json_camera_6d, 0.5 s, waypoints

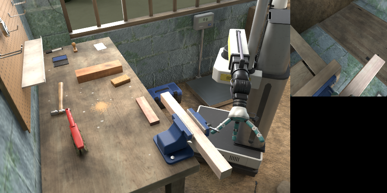R 401 194 1017, -19 96 -21, -27 -26 -93, 142, tips 0 -109 127, 93 54 130, -100 48 129. Camera 1688, -7 -79 -61
{"arm": {"position": [0.401, 0.194, 1.017], "rotation": [0.944, 0.116, -0.310, -0.272, -0.261, -0.926], "gripper": 0.142, "thumb": [0.000, -0.109, 0.127], "index": [0.093, 0.054, 0.130], "middle": [-0.100, 0.048, 0.129]}}

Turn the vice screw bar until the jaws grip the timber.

{"arm": {"position": [0.358, 0.138, 1.072], "rotation": [0.942, 0.198, -0.273, -0.203, -0.313, -0.928], "gripper": 0.142, "thumb": [0.000, -0.109, 0.127], "index": [0.095, 0.055, 0.128], "middle": [-0.102, 0.065, 0.112]}}
